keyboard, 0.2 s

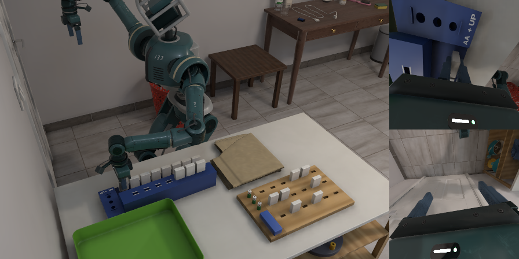R -574 724 1668, 0 100 0, 56 0 -83, 110. L -286 1078 1033, 0 100 0, -45 -1 89, 15. Base. Camera 1141, 0 61 79, 100 0 0

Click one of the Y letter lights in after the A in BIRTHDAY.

L> d1 f3 x14
